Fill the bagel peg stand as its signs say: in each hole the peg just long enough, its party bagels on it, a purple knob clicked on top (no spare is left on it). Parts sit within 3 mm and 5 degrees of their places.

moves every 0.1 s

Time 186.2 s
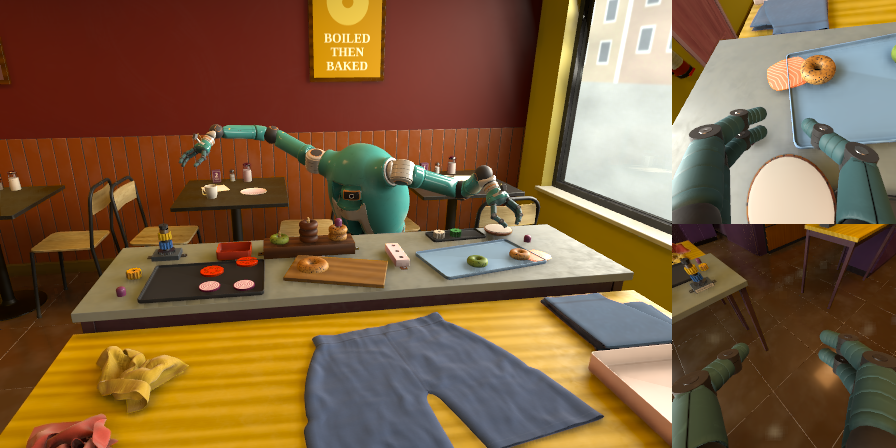C519 R320612788457557430415500552079t500452646i512547647m488548647e412587862 L670645662533566432406522475038t500528646i512473646m488473646e649641768

L547515506501485497500e498508498
L540516505501487498500e498509497
L528515503500491498500
L517511502500495499500
L508507501
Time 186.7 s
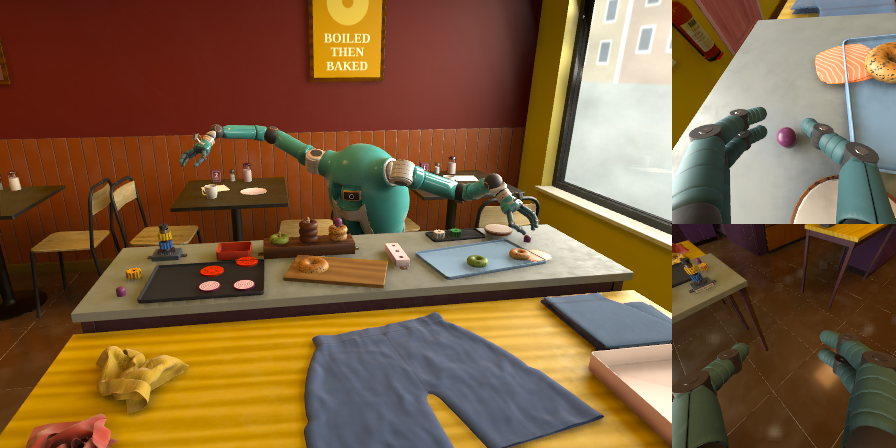C519 R320612788457557430415500552079t500452646i512547647m488548647e412588862 L686653665546565440412525459038t500528646i512473646m488473646e648644767

L502502500
hold
hold
hold
L499505501
L499510502
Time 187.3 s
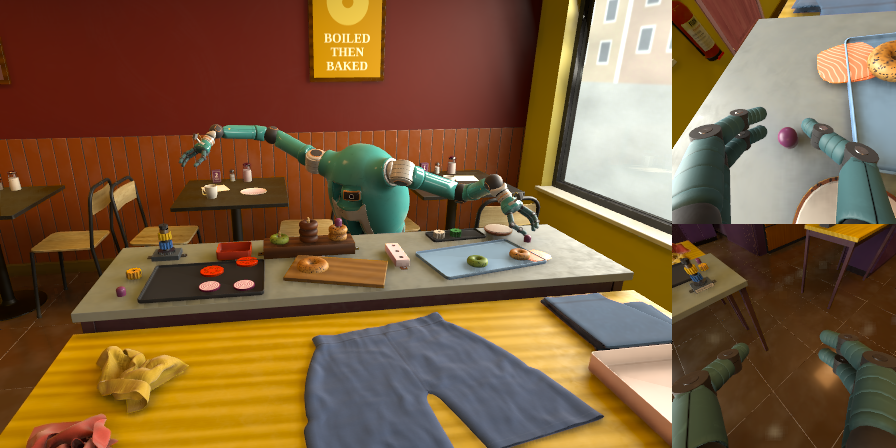C519 R320612788457557430415500552079t500452646i512547647m488548647e412588862 L686654665546565440412525459038t500528646i512473646m488473646e647645768

L499513501
L499514501
L500512500
L500509500
L500506500
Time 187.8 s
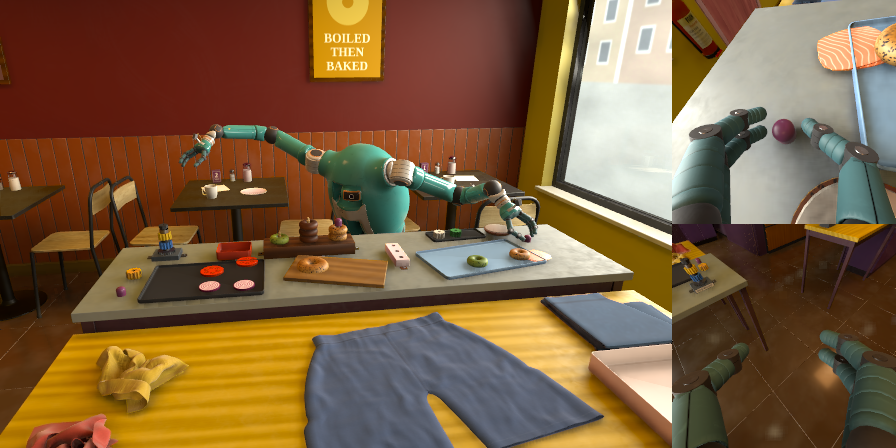C519 R320612788457557430415500552079t500452646i512547647m488548647e412588862 L686660665546565440412525459038t500528646i512473646m488473646e646648769

hold
hold
Lt500495499i500504500m500503500
Lt500494499i500510500m500509500
Li500504500m500504500
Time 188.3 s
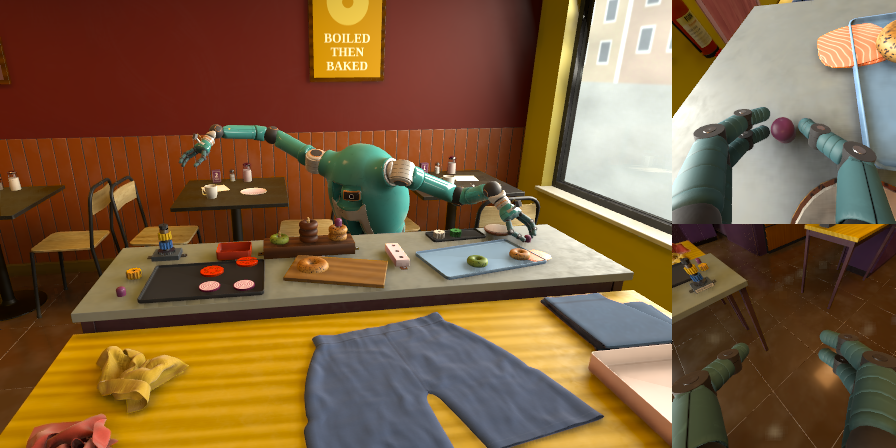C519 R320612788457557430415500552079t500452646i512547647m488548647e412588862 L686660665546565440412525459029t500524645i512479646m488478646e646648769

Lt500496500i500505500m500504500
Lt500496500i500504500m500504500
Lt500496500
Lt500498500i500501500m500501500
Lt500495499i500503499m500504499
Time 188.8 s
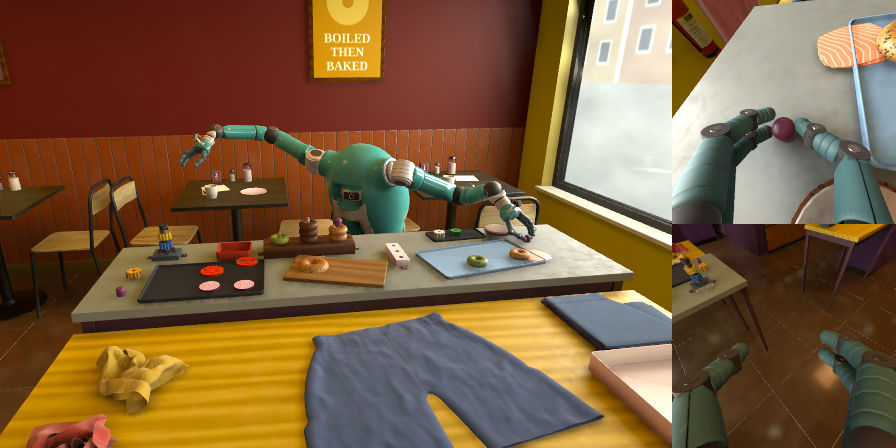C519 R320612788457557430415500552079t500452646i512547647m488548647e412588862 L686660665546565440412525459022t500520645i512483646m488481647e646648769

Lt500492497i500505498m500507498
Li500505498
Lt500492497i500505498m500509497
Lt500493498i500503499m500510497
hold
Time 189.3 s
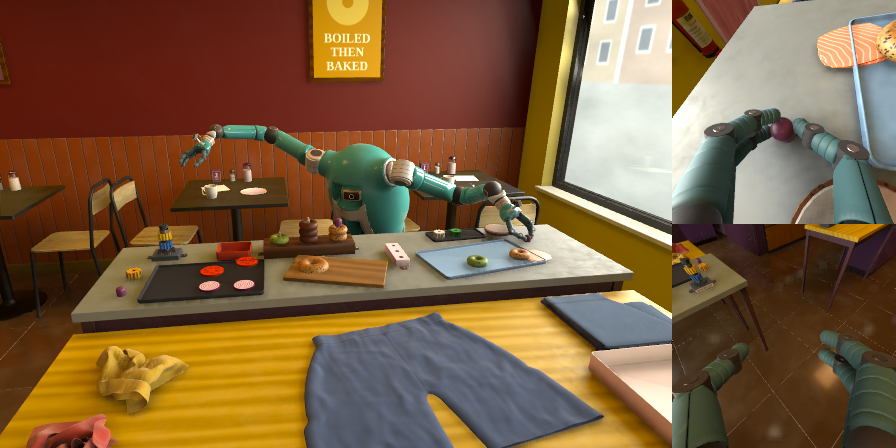C519 R320612788457557430415500552079t500452646i512547647m488548647e412588862 L686660665546565440412525459016t500518645i512488644m488481647e646648769

hold
L500492500i500501500
L500483500t500494498
L500474500e506488496
L500470500t500495498m500509497
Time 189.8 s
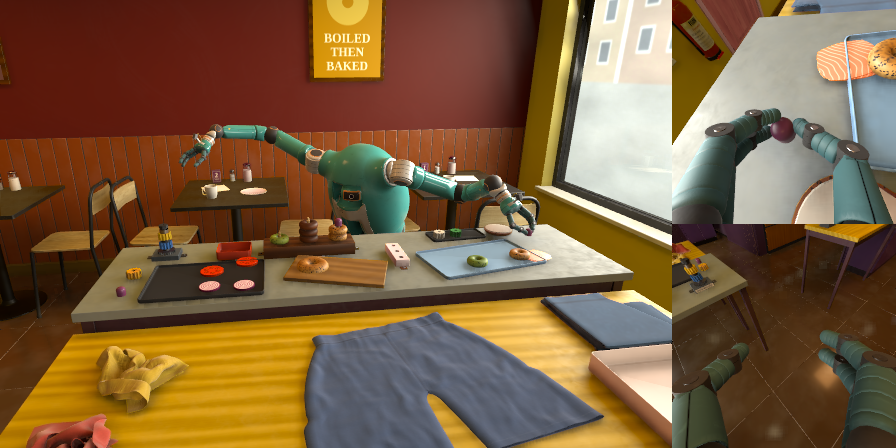C519 R320612788457557430415500552079t500452646i512547647m488548647e412588862 L686652665546565440412525459016t500518645i512489644m488481647e647645768

L500474500i500500501m500508498
L499481500t500495499
L500490500
Lt500496499
Li500499500m500506498
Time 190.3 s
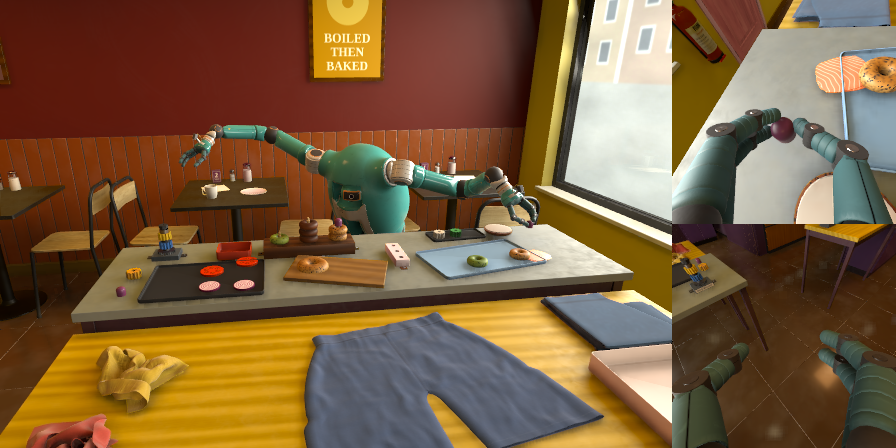C519 R320612788457557430415500552079t500452646i512547647m488548647e412588862 L686645665546565440412525459017t500518645i512488645m488481647e649640767

L500500500t500498499i500498500m500505498
Lt500499500i500497501m500504499
Li500497501 B501499501
Lt500497499i500499500m500506498 B502497503
B504494505
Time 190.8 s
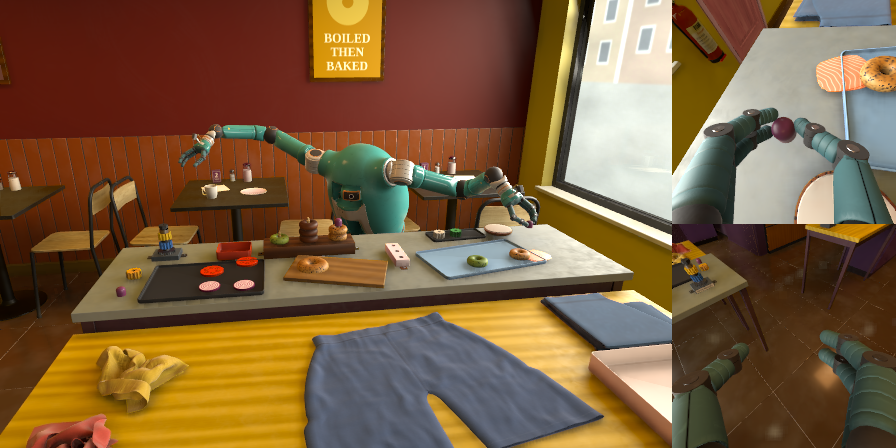C519 R319612787457557430414500552079t500452646i512547647m488548647e411588862 L686645666547565440412525459019t500519646i512486646m488481647e649640767

Lt500496499i500501500 B505490507
B507488510
Lt500495499i500501500 B509486512
B510483513
Lm500505499 B512480515
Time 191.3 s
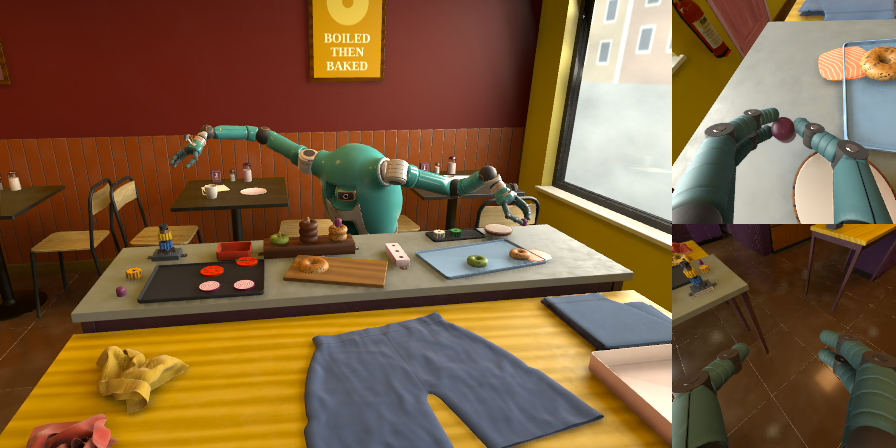C519 R311612779460557428412500548079t500452646i512547647m488548647e401588858 L682646673549565442414525455018t500519646i512487646m488481646e642640772

Lt500497499 B513478517
Lt500498499i500499500m500504499 B515477519
Lt500499499 B516475521
Li500498500m500504499 B517472522
Lt500498499i500499500 B518470524
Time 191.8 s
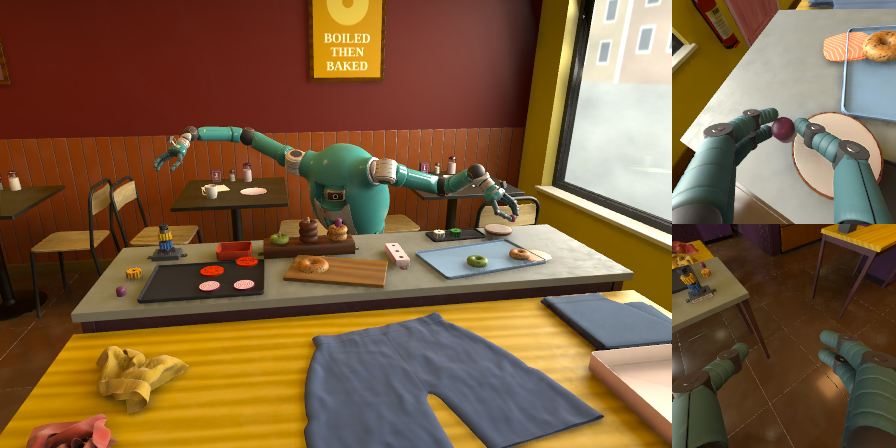C519 R298612765465557426409500542079t500452646i512547647m488548647e381588849 L676646684553565445417525449019t500520645i512486646m488481647e628640782

Lt500495499i500501500m500506499 B519469525
Lt500494498i500503499m500507498 B520468526
Lt500493498 B522466527
Lt500495499 B523464529
Lt500496499i500500501m500506498 B523463530
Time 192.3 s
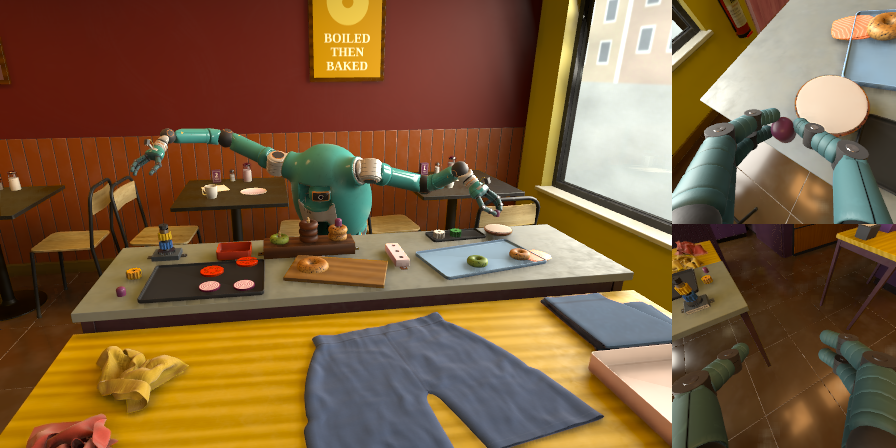C519 R280612740474557422405500532079t500452646i512547647m488548647e356588835 L665645703559565452424525440017t500519646i512488645m488481647e608640792

Lt500497499i500499501 B523463531
Lt500497499m500505499 B524462531
Lt500498499i500498500m500504499 B524461531
Lt500499499 B525461531
Lt500499500m500504499 B525461532
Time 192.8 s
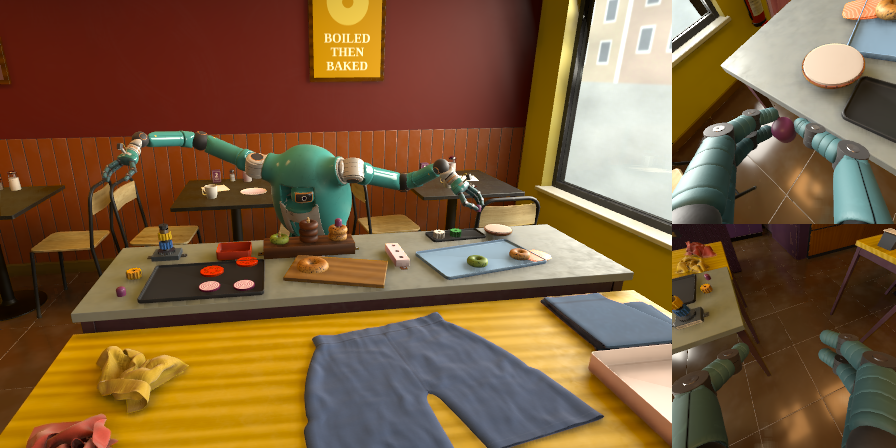C519 R264612712483557420402500520079t500452646i512547647m488548647e328588815 L650645720564565459431525432019t500520645i512486646m488481647e584640803

Lt500498499 B525460532
Lt500495499i500501500m500506498 B525460532
B525461532
B524462531
Lt500496499 B523462530
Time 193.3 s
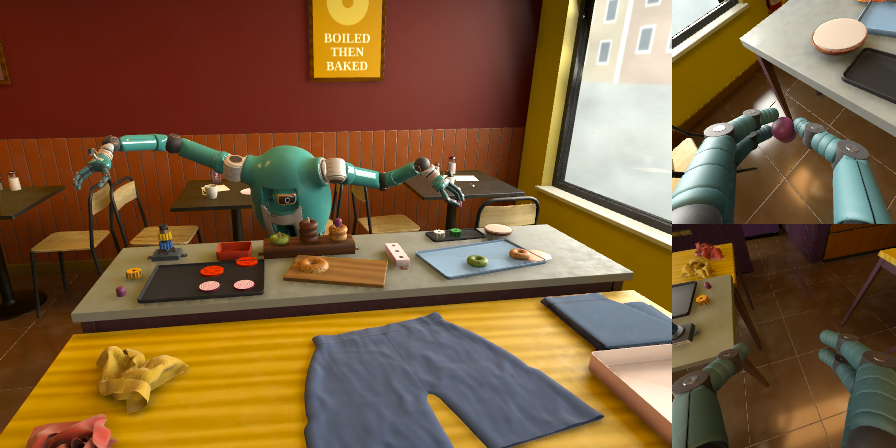C519 R251612681493557418400500508079t500452646i512547647m488548647e303588791 L634645736568565467440525424018t500519646i512486646m488481647e558640810

Lt500497499m500505499 B523463530
Lt500498499i500499500m500504499 B523464530
B522465529
Lt500499500m500504499 B521466527
Lt500498500 B520468526
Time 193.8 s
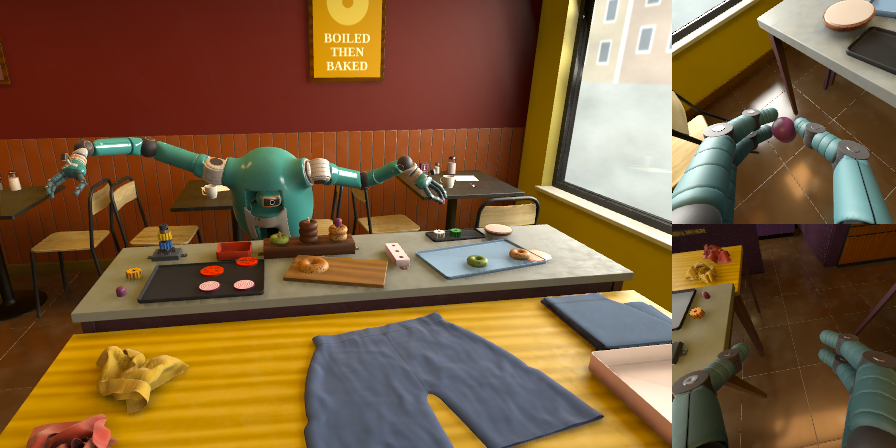C519 R243612653502557418400500498079t500452646i512547647m488548647e282588767 L617645748572565474448525418020t500520646i512486646m488481647e534640814

Lt500497499m500505498 B519469525
B518471523
Lm500504499 B517473521
B516475520
Lt500496499i500501500 B514477519
